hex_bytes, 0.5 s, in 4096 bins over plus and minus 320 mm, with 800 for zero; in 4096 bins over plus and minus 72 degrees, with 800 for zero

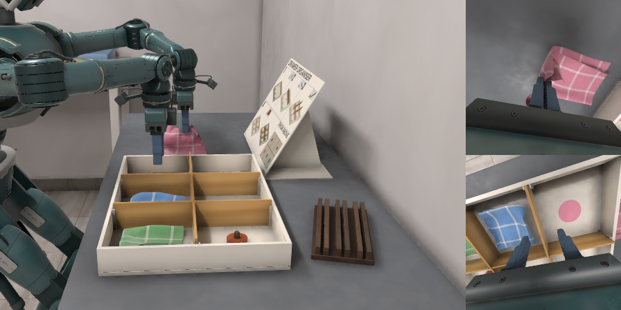R -168 410 1202, 1 100 0, -6 0 100, 52. L -135 445 1564, 0 100 4, 11 4 -99, 3. Base. Camera 1321, 1 32 95, 100 -2 0

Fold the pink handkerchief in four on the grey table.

8008008008008008008628069D37EB92E7FF7FBFFF800800800
